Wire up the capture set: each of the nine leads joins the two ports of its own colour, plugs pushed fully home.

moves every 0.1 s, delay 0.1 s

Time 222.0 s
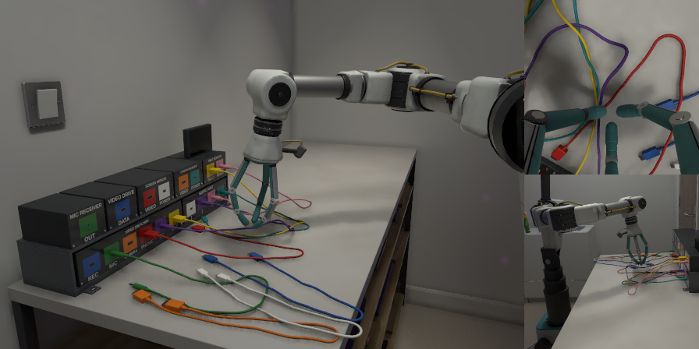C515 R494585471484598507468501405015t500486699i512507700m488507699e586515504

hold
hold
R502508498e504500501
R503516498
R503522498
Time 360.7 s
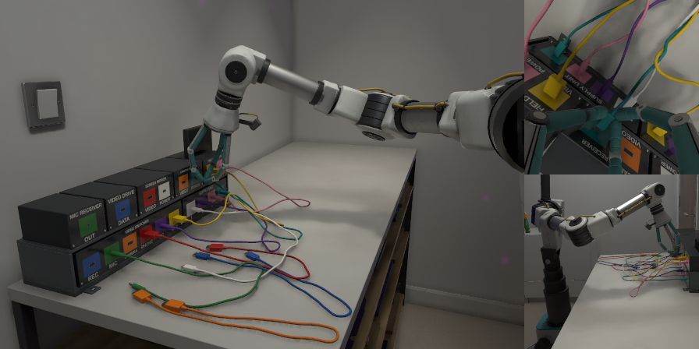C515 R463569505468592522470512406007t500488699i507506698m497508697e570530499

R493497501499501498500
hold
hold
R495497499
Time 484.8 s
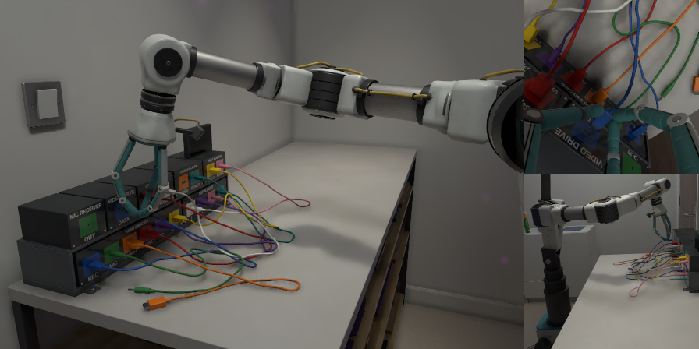C515 R440568442475597507483503401009t500483699i506504697m494506698e536515478

R494498502
R496498501
R497498500
R497498500
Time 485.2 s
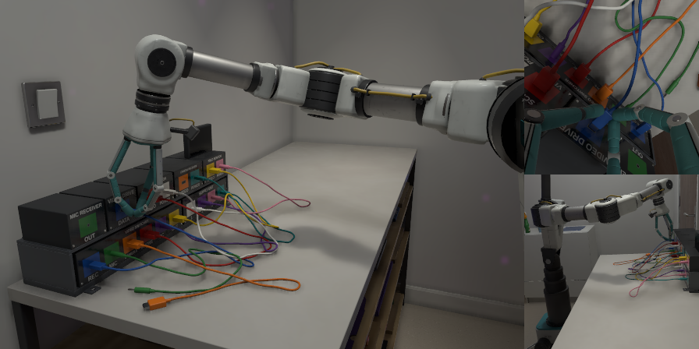C515 R438568443475597507483503401009t500483699i506504697m495506698e534515476

R497497500t500511497i491495497m509491496
R497496500t500512496i489494495m510490495
R497496501t500513496i487492494m511489494
Ri486492494
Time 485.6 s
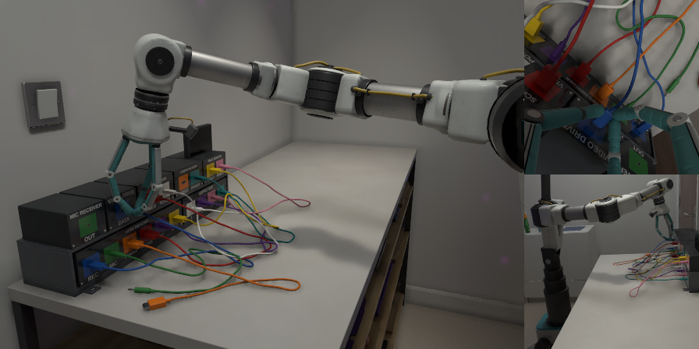C515 R437567443476597507483503402009t500483699i506504697m496507698e534515476

hold
R498498500i487493494m510488494
hold
hold
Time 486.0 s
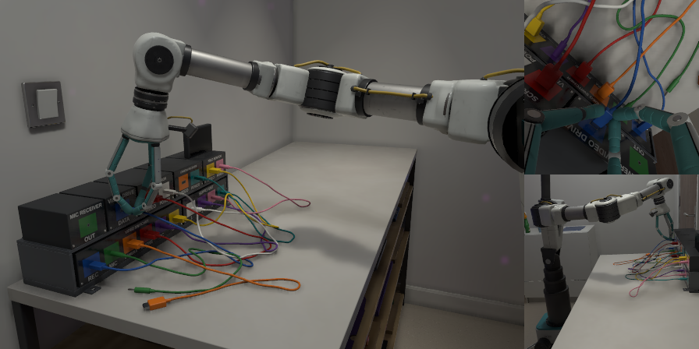C515 R437567443476597507483503401009t500483699i506504697m496507698e534515476

R496499501500501500500t500519493i479488490m517484490
R495499501500502500500t500520493i477487489m519483489
R494499501500502500500t500520493m519482489
R493499501500502500500t500520493i475487488m516483491
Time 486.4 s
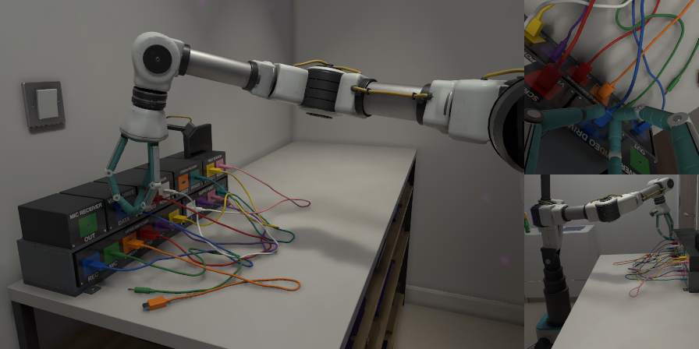C515 R437567443477597507481502402008t500484698i507504697m499506697e533514475

R492499502500502500500m515483491
R491499502500503500500i476488488
R490500503i477487489m518484490
R489500503501502501500
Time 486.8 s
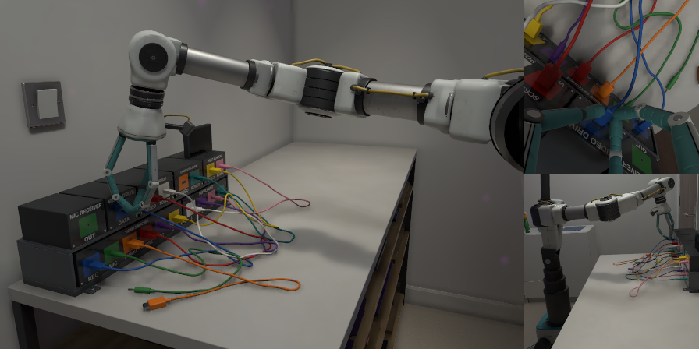C515 R436566443478597507479502402009t500484698i509505698m501507696e532514473

R489501504501502501500
R490501502500502501500
hold
hold
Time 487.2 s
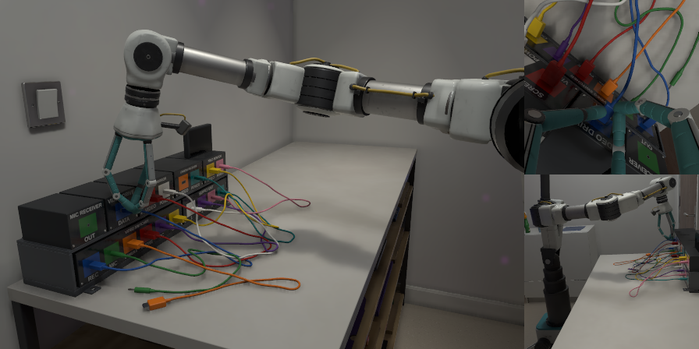C515 R435566444478597507476502403013t500486697i514501699m509506694e530513472

hold
R496501499
R498501498i471489487m507486493
R500501498t500512496i478493491m500490497
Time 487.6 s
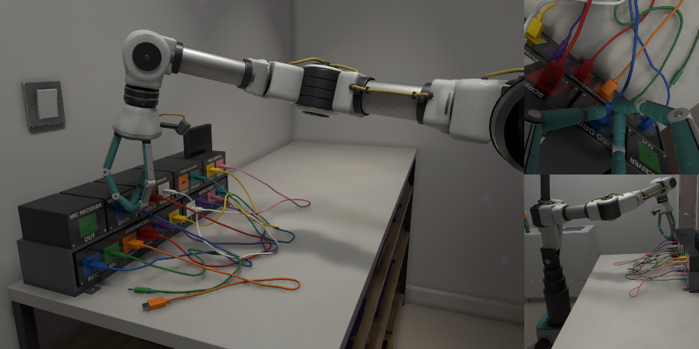C515 R435566444478597508476502403013t500486697i514501699m509506694e530513472

R501501497t500502500i492501497m486498503
R501501497500499500500t500495502i502507500m477508506
R502500496t500492503i505506501m478512507
R505501496501500502500t500492503i506507502m481509505
